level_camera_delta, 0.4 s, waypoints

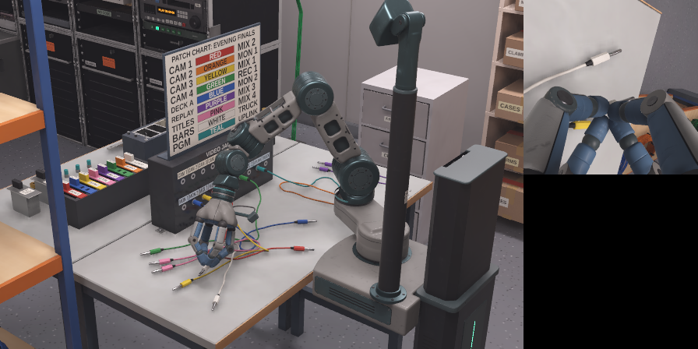R -139 1073 1745, -23 81 -53, -87 -42 -25, 5, tips 0 -15 156, 8 0 153, 0 9 153, -14 0 156. Base. Camera 2016, 0 43 90, 100 0 0

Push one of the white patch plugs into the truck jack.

R564470647501554499495t500520488i477500484m500477484r530500479 B500500500
